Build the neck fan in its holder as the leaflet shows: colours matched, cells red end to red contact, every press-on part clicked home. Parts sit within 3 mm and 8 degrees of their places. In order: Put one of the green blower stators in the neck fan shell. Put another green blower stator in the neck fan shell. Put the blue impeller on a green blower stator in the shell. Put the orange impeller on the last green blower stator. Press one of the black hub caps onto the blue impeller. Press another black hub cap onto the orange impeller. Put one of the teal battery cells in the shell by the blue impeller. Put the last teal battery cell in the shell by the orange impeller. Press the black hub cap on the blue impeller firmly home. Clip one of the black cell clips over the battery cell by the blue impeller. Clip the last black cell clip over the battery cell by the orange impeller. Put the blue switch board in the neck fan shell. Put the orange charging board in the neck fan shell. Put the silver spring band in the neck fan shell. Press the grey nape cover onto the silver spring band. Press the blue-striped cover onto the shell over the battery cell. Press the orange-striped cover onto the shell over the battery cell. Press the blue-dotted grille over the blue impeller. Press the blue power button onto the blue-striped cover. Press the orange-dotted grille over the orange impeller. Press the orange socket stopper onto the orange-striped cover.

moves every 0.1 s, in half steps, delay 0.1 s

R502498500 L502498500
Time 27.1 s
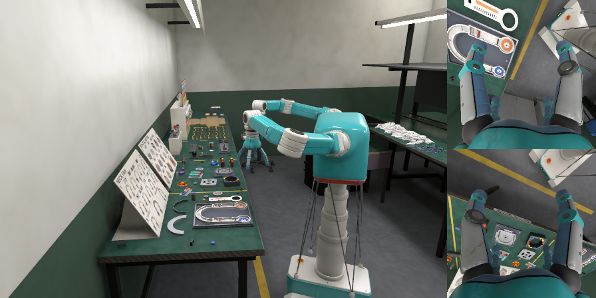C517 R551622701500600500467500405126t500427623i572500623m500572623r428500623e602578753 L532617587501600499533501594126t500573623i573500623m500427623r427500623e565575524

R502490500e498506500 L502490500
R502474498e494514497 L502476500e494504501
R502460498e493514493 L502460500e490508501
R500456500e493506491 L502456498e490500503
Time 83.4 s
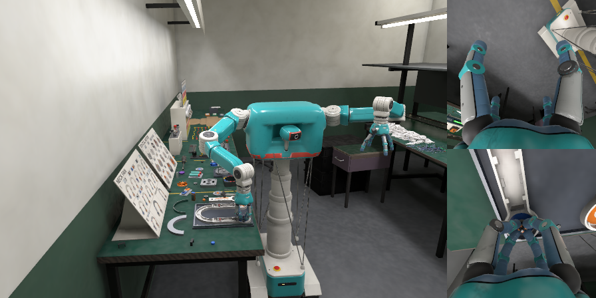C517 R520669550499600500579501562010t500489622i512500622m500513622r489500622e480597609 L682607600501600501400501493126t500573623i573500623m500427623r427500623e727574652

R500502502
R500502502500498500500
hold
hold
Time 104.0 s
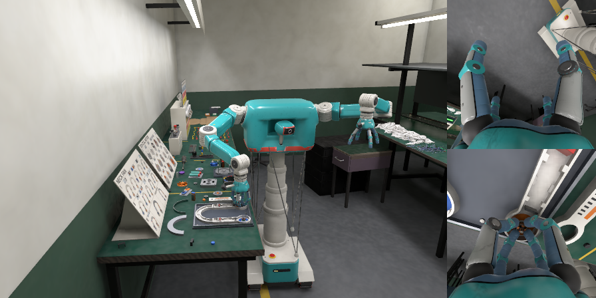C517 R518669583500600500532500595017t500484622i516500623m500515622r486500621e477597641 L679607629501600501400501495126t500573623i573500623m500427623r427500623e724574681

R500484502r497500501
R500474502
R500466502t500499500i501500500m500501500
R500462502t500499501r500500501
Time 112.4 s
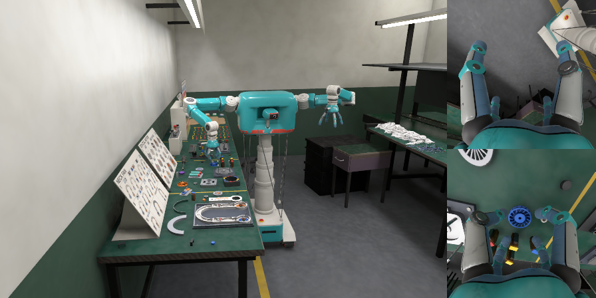C517 R478661737500600500545500589061t500463623i537500623m500537623r463500623e437579790 L674607742501600501400501494126t500573623i573500623m500427623r427500623e719574794

R500498504
hold
hold
hold
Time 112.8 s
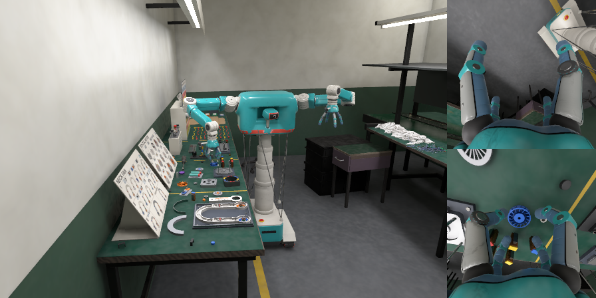C517 R478661737500600500545500589061t500463623i537500623m500537623r463500623e436579791 L674607742501600501400501494126t500573623i573500623m500427623r427500623e719574794

R500504500
R502514498500500502500
R506524499
R506528499
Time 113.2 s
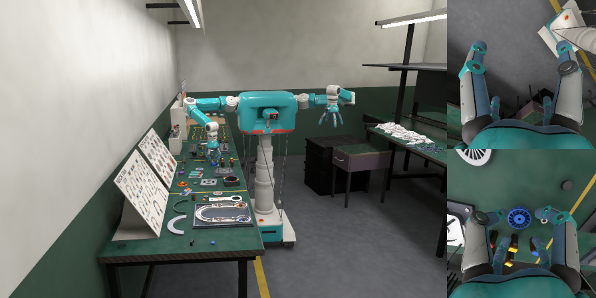C517 R479665737499600500546500589061t500463623i537500623m500537623r463500623e437581789 L674607742501600501400501494126t500573623i573500623m500427623r427500623e719574794

R504528498498500500500
R502526500
R500518502
R500510500
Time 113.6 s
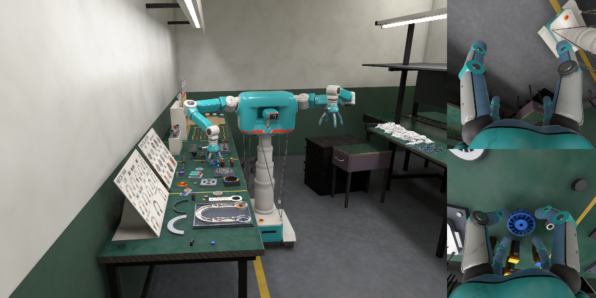C517 R479670737499600500546500589061t500463623i537500623m500537623r463500623e437585788 L674607742501600501400501494126t500573623i573500623m500427623r427500623e719574794

R500504500
hold
hold
hold
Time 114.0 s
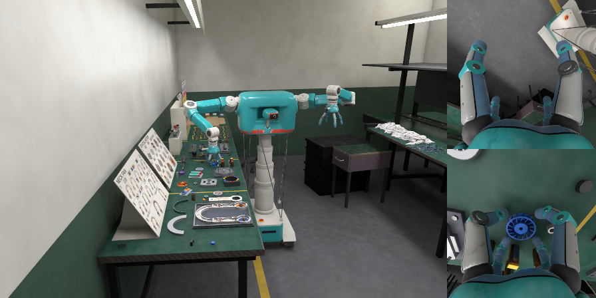C517 R479671737499600500546501589061t500463623i537500623m500537623r463500623e438585788 L674607742501600501400501494126t500573623i573500623m500427623r427500623e719574794

Rt500506500i495500500m500495500r506500500
hold
Rt500506500m500495500
Rt500506500i496500500m500495500r506500500
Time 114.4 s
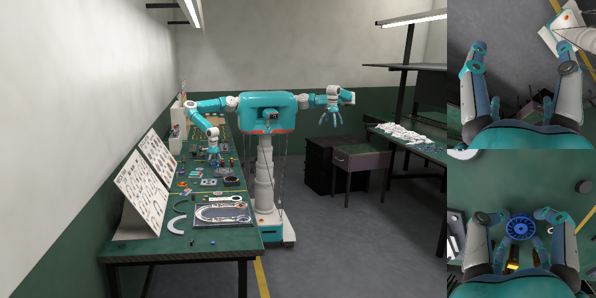C517 R479671737500600500546501589051t500469623i533500623m500533623r468500623e438585788 L674607742501600501400501494126t500573623i573500623m500427623r427500623e719574794

Rt500506500i496500500m500495500r506500500
Rt500506500i496500500m500495500r506500500
Rt500501499i496500500m500499500r501500499
Rt500504498i497500499m500496498r505500498
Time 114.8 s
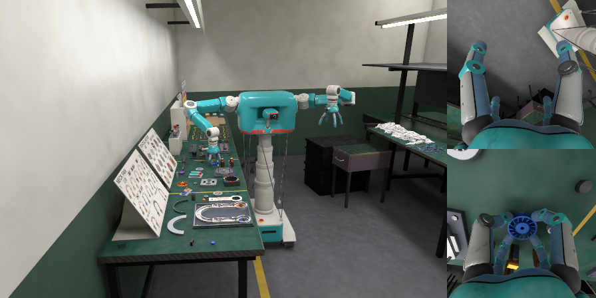C517 R479671737500600500546501589045t500472624i530500623m500530624r472500624e438585788 L674607742501600501400501494126t500573623i573500623m500427623r427500623e719574794

Rt500507497i492500497m500490497r510500496
R502498500t500511496i487500495m500485495r515500494
Rr515500495
hold
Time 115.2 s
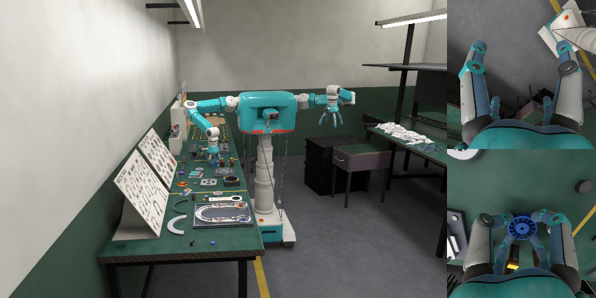C517 R479671737500600500546500589042t500473623i529500622m500529623r473500623e438585788 L674607742501600501400501494126t500573623i573500623m500427623r427500623e719574794

hold
R500490502
R500476502
R500442502
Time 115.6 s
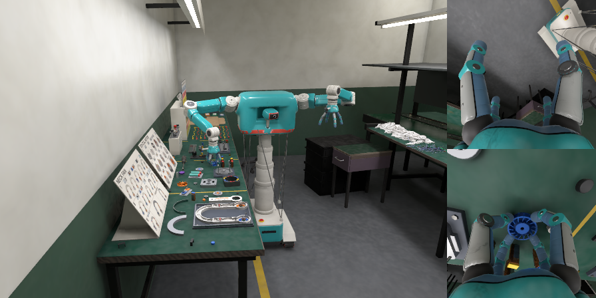C517 R479670737500600500546500589042t500473623i529500622m500529623r473500623e437584788 L674607742501600501400501494126t500573623i573500623m500427623r427500623e719574794

R502410500
R507394495
R516402483
R534430459502506500500e520490460
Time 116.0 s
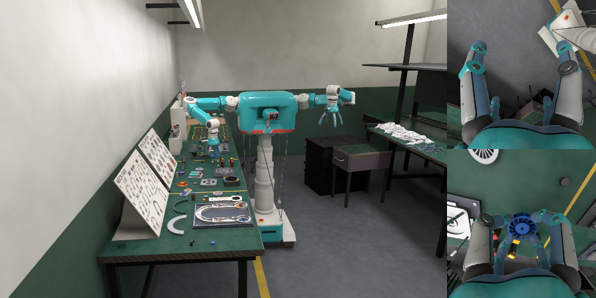C517 R480652736500600499546501589042t500473623i529500622m500529623r473500623e437576790 L674607742501600501400501494126t500573623i573500623m500427623r427500623e719574794

R554458435500512500500
R566480420500514500500
R566492418500514502500
R566498418500514502500
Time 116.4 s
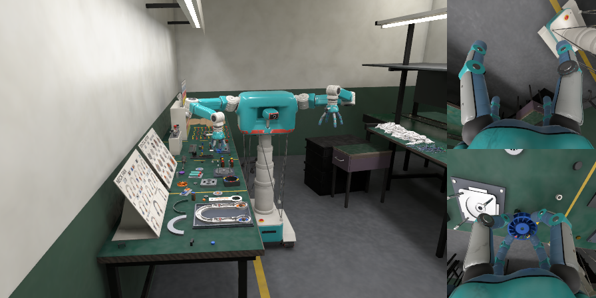C517 R492644721500600500553500585042t500473623i529500622m500529623r473500623e446580774 L674607742501600501400501494126t500573623i573500623m500427623r427500623e719574794

R568498418498514500500
R568498418498514500500
R566496422498512500500
R554496437498510500500
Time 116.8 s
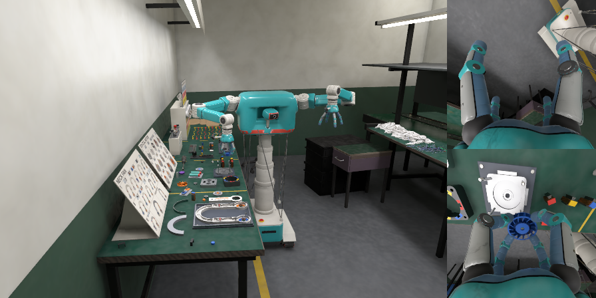C517 R506644703499600500561500579042t500473623i529500622m500529623r473500623e462585758 L674607742501600501400501494126t500573623i573500623m500427623r427500623e719574794

R539498453498508502500
R521498474
R511496487498502500500
hold
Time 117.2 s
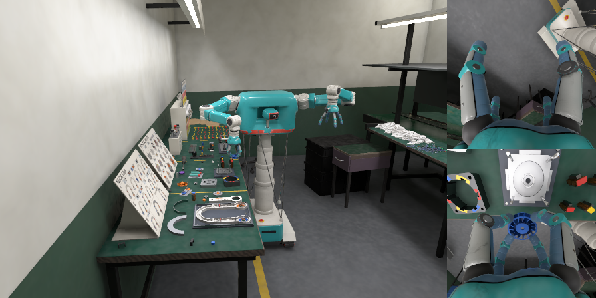C517 R514644694498600500565501576042t500473623i529500622m500529623r473500623e470586752 L674607742501600501400501494126t500573623i573500623m500427623r427500623e719574794

hold
hold
R498498502 B501500501
B506500501
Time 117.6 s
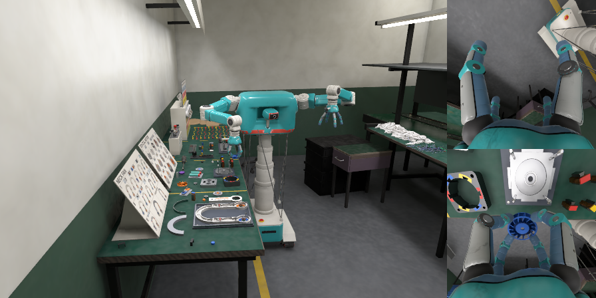C517 R514644694498600499565502576042t500473623i529500622m500529623r473500623e470586752 L674607742501600501400501494126t500573623i573500623m500427623r427500623e719574794

B514500500
B521500500
B528500500
B536500499
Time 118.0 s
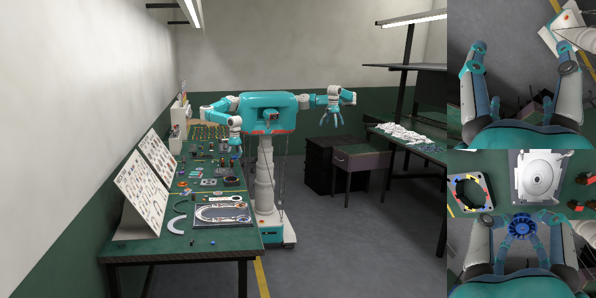C517 R514644687498600499565502576042t500473623i529500622m500529623r473500623e470586743 L674607735501600501400501494126t500573623i573500623m500427623r427500623e719574785

B542500499
B548500498
B554500498
B559500497
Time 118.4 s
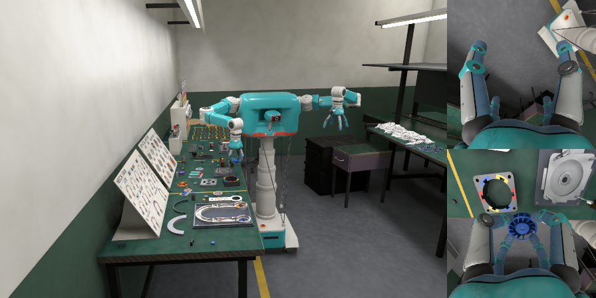C517 R515644668498600499565502576042t500473623i529500622m500529623r473500623e471586723 L675607716501600501400501494126t500573623i573500623m500427623r427500623e720574765

B563499496
B567499496
B570499498
B571499499
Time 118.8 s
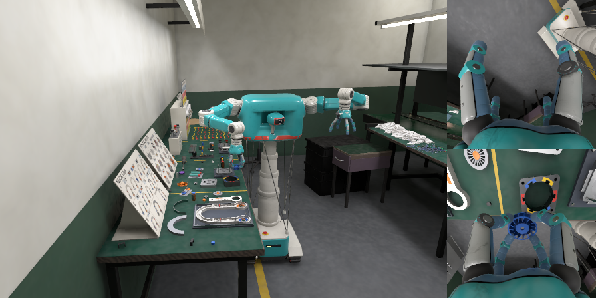C517 R515644641498600499566502575042t500473623i529500622m500529623r473500623e472586696 L676607687501600501400501495126t500573623i573500623m500427623r427500623e721574735

B572499499
B573499500
B572499501
B571499501
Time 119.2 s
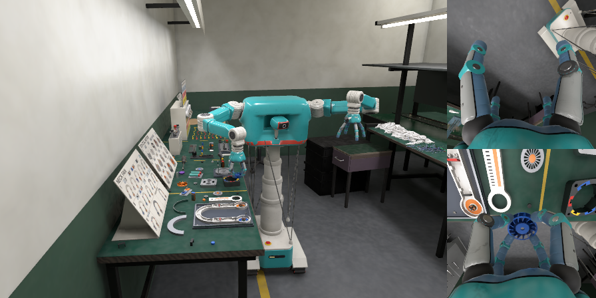C517 R516644610498600499567502574042t500473623i529500622m500529623r473500623e473586666 L676607656501600501400501496126t500573623i573500623m500427623r427500623e723574703

B569499501
B567499501
B562499501
B557499501
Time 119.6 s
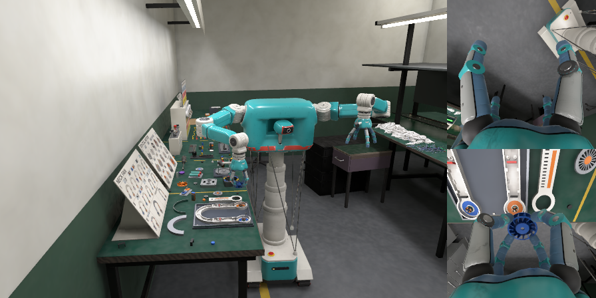C517 R516644581498600499567502574042t500473623i529500622m500529623r473500623e474586638 L677607625501600501400501497126t500573623i573500623m500427623r427500623e723574674

B553499501
B548499501
B542499501
B535499502
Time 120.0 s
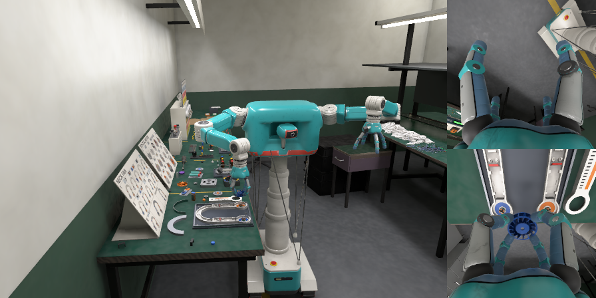C517 R516644559498600499568501574042t500473623i529500622m500529623r473500623e474586618 L677607603501600501400501497126t500573623i573500623m500427623r427500623e724574652

B527499504
B520499505
B513499505
hold
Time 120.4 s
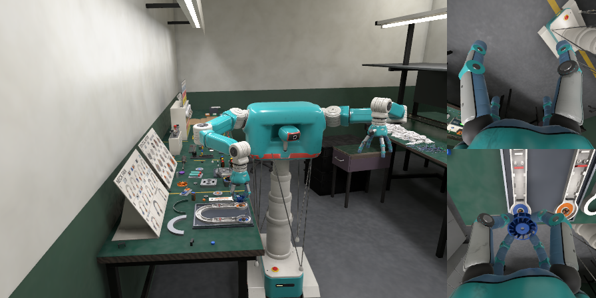C517 R516644549498600499568502573042t500473623i529500622m500529623r473500623e474586608 L677607592501600501400501498126t500573623i573500623m500427623r427500623e724574642

hold
hold
hold
hold
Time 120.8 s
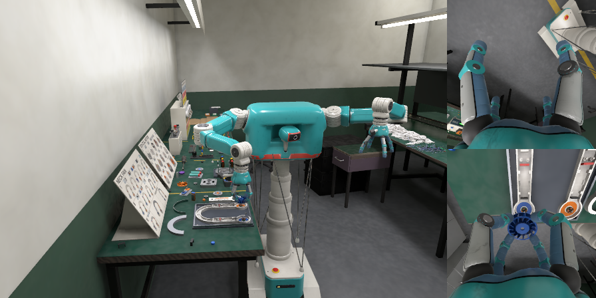C517 R517644548498600499567502574042t500473623i529500622m500529623r473500623e474586607 L678607593501600501400501497126t500573623i573500623m500427623r427500623e724574643

hold
hold
R504508504
R508522505
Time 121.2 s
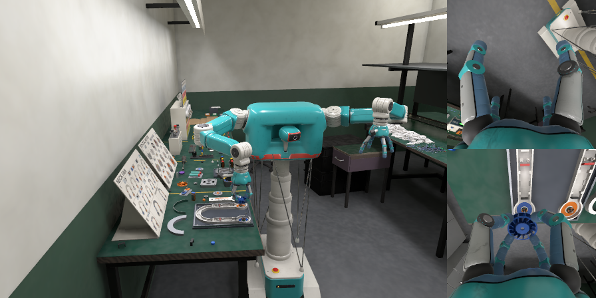C517 R517645548498600499567502574042t500473623i529500622m500529623r473500623e475587607 L678607592501600501400501497126t500573623i573500623m500427623r427500623e724574643

R512536505502498500500
R511544507
R509548507
R506550505
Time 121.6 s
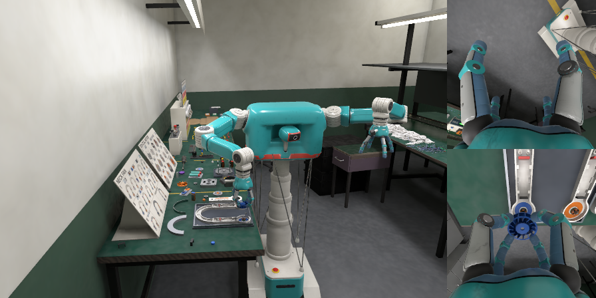C517 R519653549498600500566501575042t500473623i529500622m500529623r473500623e476591607 L678607592501600501400501497126t500573623i573500623m500427623r427500623e724574643

R504540502
R502528502
R500516500
R498510502
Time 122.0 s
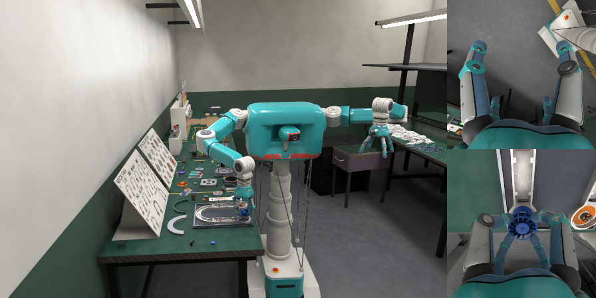C517 R520662549498600500566501575042t500473623i529500622m500529623r473500623e477595607 L678607592501600501400501497126t500573623i573500623m500427623r427500623e724574643

R500504502
R500500502
hold
Rt500509497i487501496m500485495r513501496
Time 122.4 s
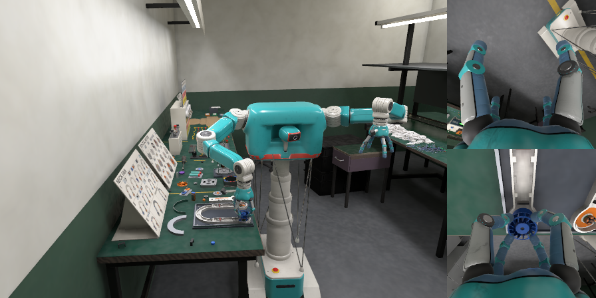C517 R520663549498600500566501575042t500473623i529500622m500529623r473500623e477595607 L678607592501600501400501497126t500573623i573500623m500427623r427500623e724574643

hold
hold
hold
hold
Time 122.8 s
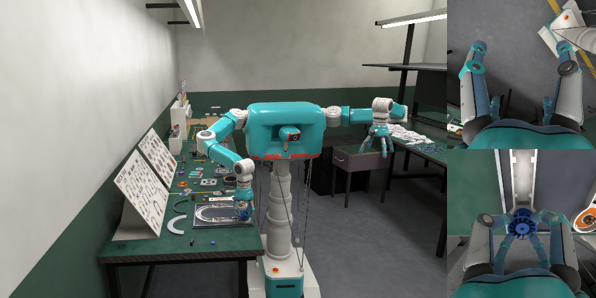C517 R520663549498600500566501575042t500473623i529500622m500529623r473500623e477595607 L678607592501600501400501497126t500573623i573500623m500427623r427500623e724574643

R500496500
hold
hold
R500498500
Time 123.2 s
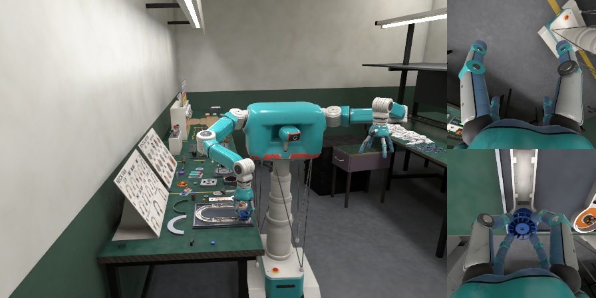C517 R520663549498600500566501575042t500473623i529500622m500529623r473500623e478595607 L678607592501600501400501497126t500573623i573500623m500427623r427500623e724574643

hold
R500498502500498502500
R502498504502498502500
R501498506
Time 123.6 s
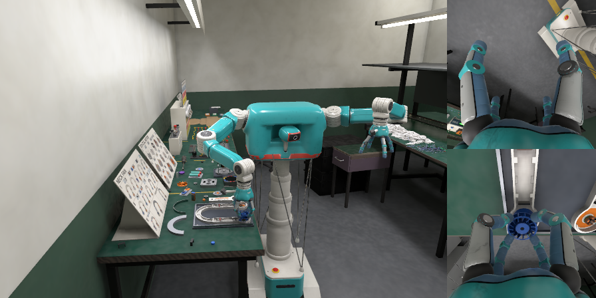C517 R520663549498600500566502575042t500473623i529500622m500529623r473500623e478595607 L678607592501600501400501497126t500573623i573500623m500427623r427500623e724574643

hold
hold
R500506502
R500512502
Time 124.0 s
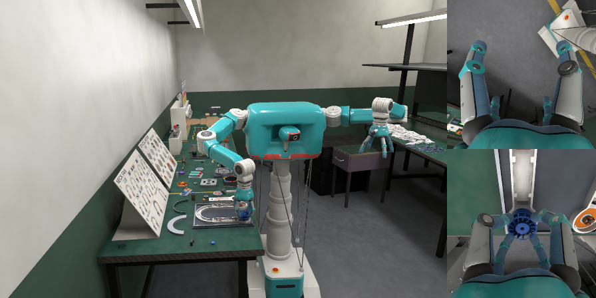C517 R520663550497600501566501575042t500473623i529500622m500529623r473500623e478596607 L678607592501600501400501497126t500573623i573500623m500427623r427500623e724574643

R500516502
R500514500
R500510502
R500504502
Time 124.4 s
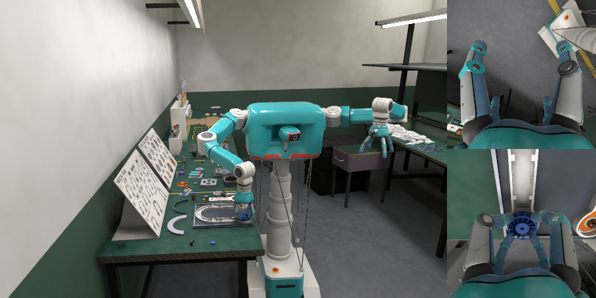C517 R520667550497600501566501575042t500473623i529500622m500529623r473500623e479597607 L678607592501600501400501497126t500573623i573500623m500427623r427500623e724574643

R500504502
R500504502
hold
hold
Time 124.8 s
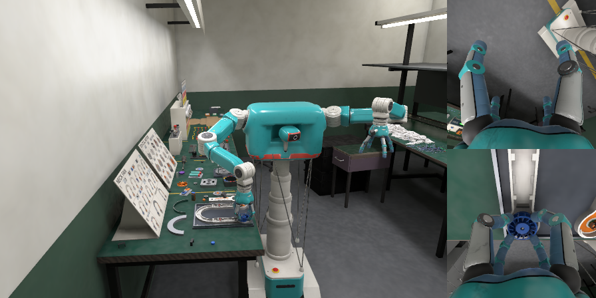C517 R520667549498600500566501575042t500473623i529500622m500529623r473500623e479598607 L678607592501600501400501497126t500573623i573500623m500427623r427500623e724574643

R500502502t500505499i493500498m500493498r507500498
R500500502t500501500i499500500m500499500r501500500
Rt500499500i501500500m500502500r499500500
R500498502t500497500i502500500m500503500r497500500
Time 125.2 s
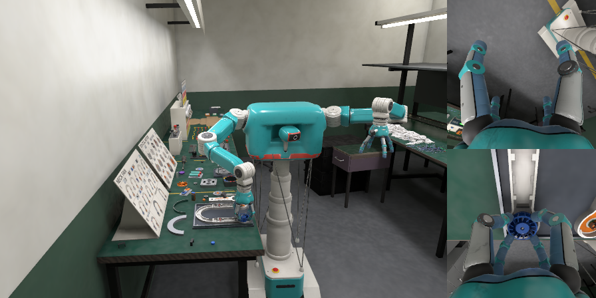C517 R520667549498600501566501575044t500472623i530500623m500530623r473500623e479598607 L678607592501600501400501497126t500573623i573500623m500427623r427500623e724574643

R500496502t500496500i503500500m500504500r496500500
R502490502t500493500i506500500m500505500r492500501
R502476502i505500500m500503500r494500500
R500464502i502500500
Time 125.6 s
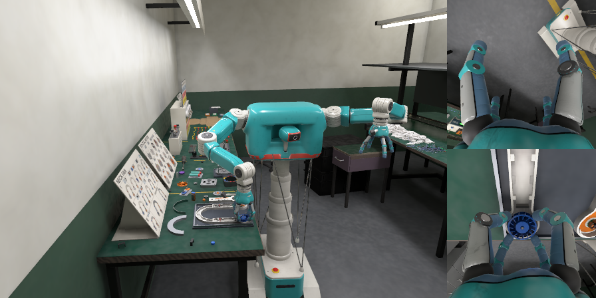C517 R520666550497600501566501575054t500467623i534500623m500534623r467500623e478597607 L678607592501600501400501497126t500573623i573500623m500427623r427500623e724574643

R498462502498500498500r498500500
R500468502
R500478502
R500484502
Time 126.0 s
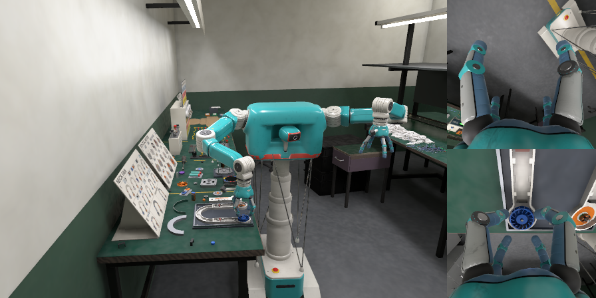C517 R520659550498600500566501575057t500464623i535500623m500535623r465500623e477594607 L678607592501600501400501497126t500573623i573500623m500427623r427500623e724574643

R500490502
hold
hold
hold
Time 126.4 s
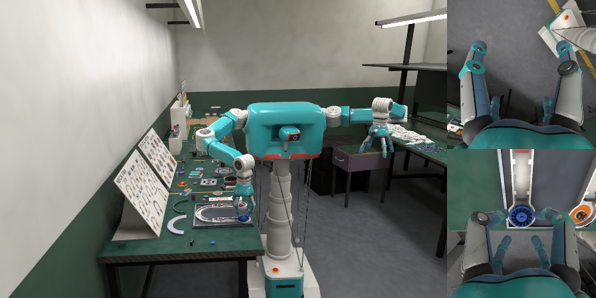C517 R520658550498600500566501575057t500464623i535500623m500535623r465500623e477593607 L678607592501600501400501497126t500573623i573500623m500427623r427500623e724574643

hold
hold
R500476502t500499500i502500500m500502500r498500500
R497456506500502498500
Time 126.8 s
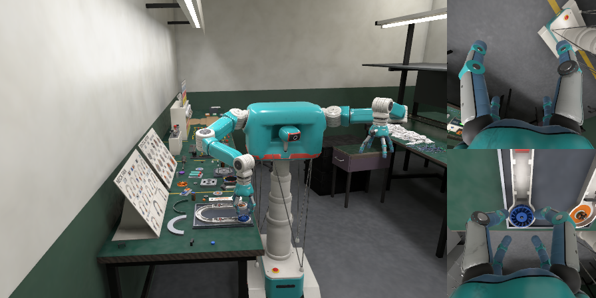C517 R520658550498600500566501575057t500464623i535500623m500535623r465500623e476592607 L678607592501600501400501497126t500573623i573500623m500427623r427500623e724574643

R477458526500512498500t500499500
R455472552500522500500
R441486567500530500500
R439494571500534500500
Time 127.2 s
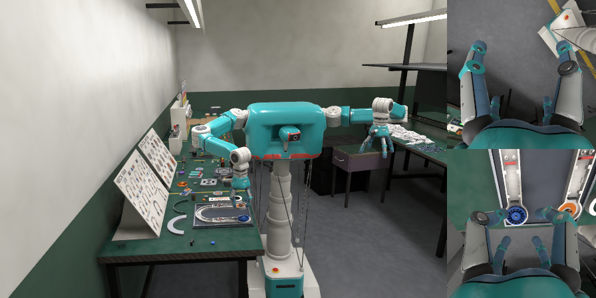C517 R514650557499600500574501567060t500463623i537500623m500537623r463500623e465588614 L678607592501600501400501497126t500573623i573500623m500427623r427500623e724574643

R439498571500534500500
R437498570500534500500
R435498572500534500500
R435498572502534500500
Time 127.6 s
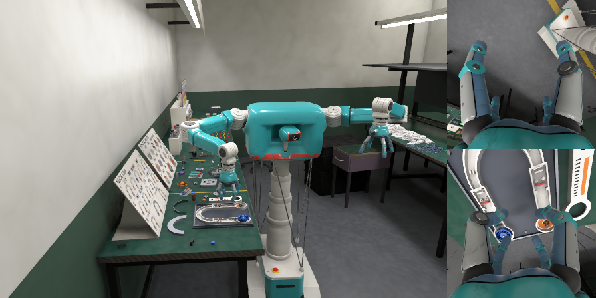C517 R498650574499600499590501543060t500463623i537500623m500537623r463500623e452584629 L678607592501600501400501497126t500573623i573500623m500427623r427500623e724574643

R437498570502534498500
R437498570500534498500
R437498572500534500500
R437498572502534500500
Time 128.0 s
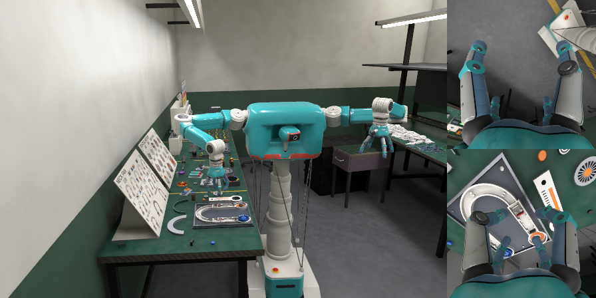C517 R484650589500600499598500519060t500463623i537500623m500537623r463500623e442577646 L678607592501600501400501497126t500573623i573500623m500427623r427500623e724574643

R437498570502534500500
R437498568500534500500
R437498570500536498500
R439498569500534498500
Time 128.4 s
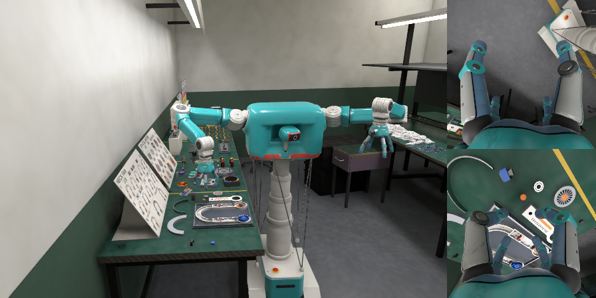C517 R471650604500600500600500493060t500463623i537500623m500537623r463500623e440565663 L678607592501600501400501497126t500573623i573500623m500427623r427500623e724574643

R448498557500528500500
R464498541500520500500
R480498524502512500500
R489498511
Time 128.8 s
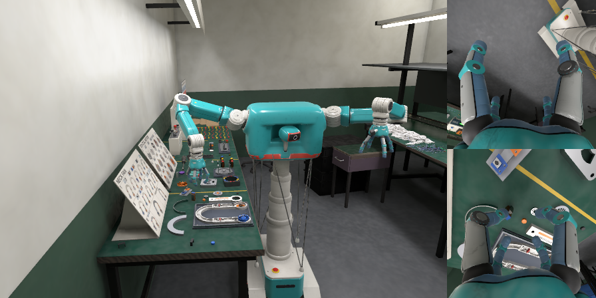C517 R463650613501600500597499478060t500463623i537500623m500537623r463500623e441557671 L678607592501600501400501497126t500573623i573500623m500427623r427500623e724574643

R496498504500502500500
R498498502
hold
hold
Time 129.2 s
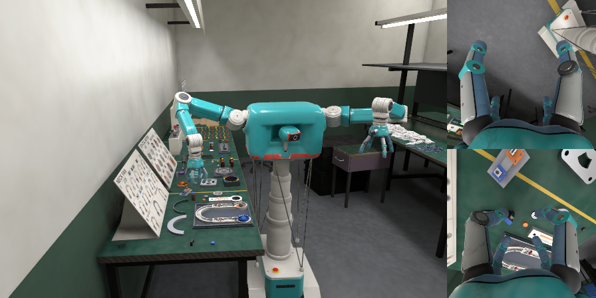C517 R462651614500600500597500476060t500463623i537500623m500537623r463500623e441557672 L678607592501600501400501497126t500573623i573500623m500427623r427500623e724574643

hold
hold
hold
hold
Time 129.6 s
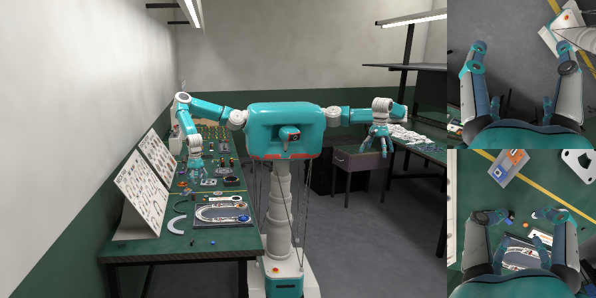C517 R462651614500600500597500476060t500463623i537500623m500537623r463500623e441557672 L678607592501600501400501497126t500573623i573500623m500427623r427500623e724574643

R500498500
hold
hold
hold
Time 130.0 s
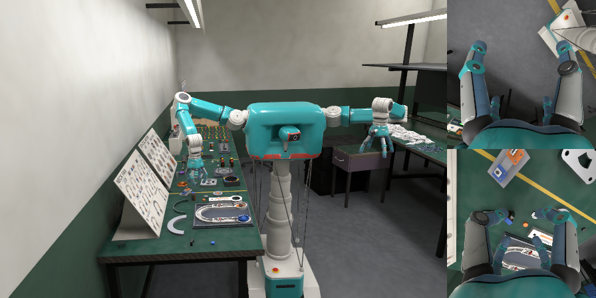C517 R462651614500600500597500476060t500463623i537500623m500537623r463500623e441557672 L678607592501600501400501497126t500573623i573500623m500427623r427500623e724574643

B496500501
B489500501
B481500500
B474501497
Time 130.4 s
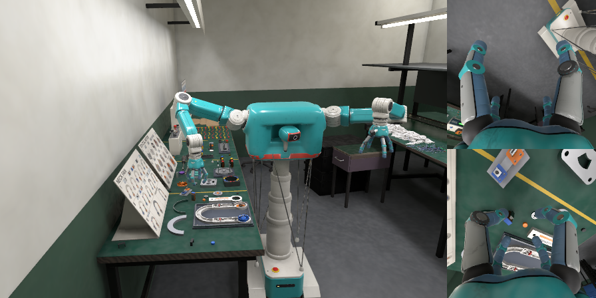C517 R462651616500600500597500477060t500463623i537500623m500537623r463500623e441557675 L679607597501600501400501496126t500573623i573500623m500427623r427500623e724574649

B466501495
B459501495
B452501496
B446502496
